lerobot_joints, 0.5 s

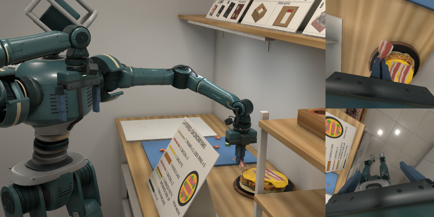R joints 127 43 -92 118 -55 97 -103, 323 -141 398, 0 0 -100, 0 -100 0, 110. L joints 85 63 -103 68 -85 74 -33, 495 493 101, -1 0 -100, 61 79 -1, 3. Torso joints 485. Base. Camera 1221 -893 711, -60 76 -25, 78 62 0
{"right_j1.pos": 127.4, "right_j2.pos": 43.1, "right_j3.pos": -91.9, "right_j4.pos": 118.3, "right_j5.pos": -54.6, "right_j6.pos": 97.5, "right_j7.pos": -102.9, "right_grip.pos": 100, "left_j1.pos": 85.3, "left_j2.pos": 62.8, "left_j3.pos": -102.8, "left_j4.pos": 67.8, "left_j5.pos": -85.4, "left_j6.pos": 74.1, "left_j7.pos": -33.2, "left_grip.pos": 3, "t1.pos": 484.9, "forward.pos": 0.0, "left.pos": 0.0, "turn_left.pos": 0.0}

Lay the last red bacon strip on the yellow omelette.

{"right_j1.pos": 127.4, "right_j2.pos": 43.1, "right_j3.pos": -91.9, "right_j4.pos": 118.3, "right_j5.pos": -54.6, "right_j6.pos": 97.4, "right_j7.pos": -102.8, "right_grip.pos": 100, "left_j1.pos": 80.3, "left_j2.pos": 45.2, "left_j3.pos": -100.3, "left_j4.pos": 42.4, "left_j5.pos": -82.1, "left_j6.pos": 73.6, "left_j7.pos": -40.3, "left_grip.pos": 0, "t1.pos": 485.0, "forward.pos": -0.2, "left.pos": 0.1, "turn_left.pos": 0.0}
